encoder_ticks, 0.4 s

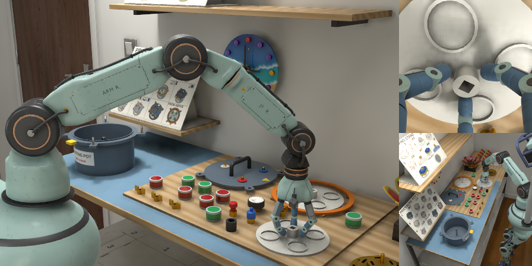R joints 41 57 72 4 47 -133, 464 -408 36, 1 0 -100, 1 100 0, 39, tips 0 -27 147, 24 14 146, -24 14 146. Torso joints 313. Base. Camera -559 -1017 658, 70 65 -29, 68 -74 0
2509,2694,2870,2097,2583,535,39,0,-27,147,24,14,146,-24,14,146,313,0,0,2048

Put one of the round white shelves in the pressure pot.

2509,2695,2869,2097,2582,535,26,0,-20,147,19,11,146,-19,11,146,313,0,0,2048
